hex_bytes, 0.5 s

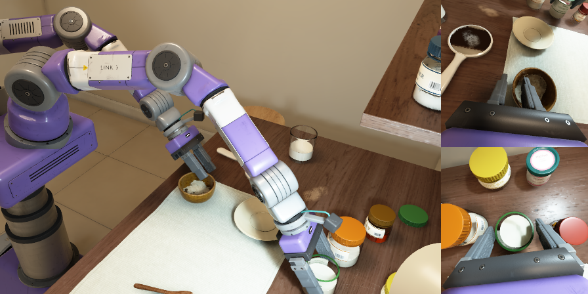R 216 665 509, 48 84 -24, -45 0 -89, 86. L -28 667 837, 60 69 -40, -51 -5 -86, 31. Camera 717, 1 57 82, 100 -2 0

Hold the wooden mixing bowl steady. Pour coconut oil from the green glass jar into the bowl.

7FD8018DC80080080015D7BA805864800800800AA4
